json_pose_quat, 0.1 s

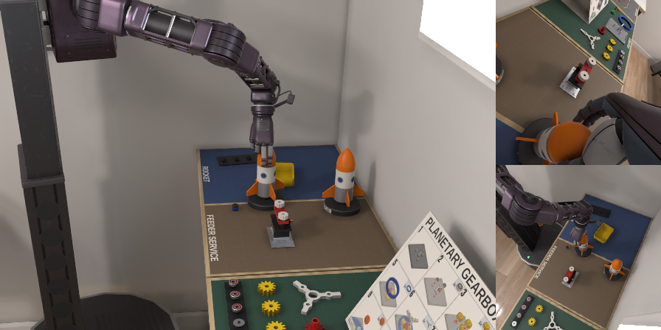R 480 -232 150, 11 27 -96, -36 -89 -29, 47, tips 12 10 104, 19 69 105, 5 69 105, -8 35 49, -18 34 45. Base. Camera -129 -1662 873, 32 84 -44, 93 -36 1
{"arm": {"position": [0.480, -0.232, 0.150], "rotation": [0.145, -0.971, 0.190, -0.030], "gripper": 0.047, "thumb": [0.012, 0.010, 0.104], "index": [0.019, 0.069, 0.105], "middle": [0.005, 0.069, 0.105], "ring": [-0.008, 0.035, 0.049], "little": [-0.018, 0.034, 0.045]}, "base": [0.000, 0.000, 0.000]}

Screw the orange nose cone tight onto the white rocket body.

{"arm": {"rotation": [0.146, -0.970, 0.192, -0.027], "gripper": 0.032, "thumb": [0.013, 0.016, 0.105], "index": [0.019, 0.065, 0.105], "middle": [0.006, 0.064, 0.104], "ring": [-0.008, 0.036, 0.050], "little": [-0.018, 0.035, 0.045]}}
